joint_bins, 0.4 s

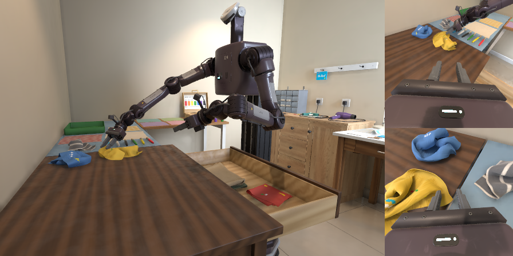R joints 68 14 -124 26 2 20 -78, 770 -160 145, 62 43 -65, 57 -82 0, 38. L joints -10 13 26 114 -80 -14 24, 462 188 286, 58 -70 -43, -77 -64 0, 36. Torso joints 744. Base. Camera 760 1077 451, -37 -91 -17, -93 38 0

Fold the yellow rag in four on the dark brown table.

124 123 129 117 128 133 128 87 128 128 128 128 128 128 128 83 128 128 128 128
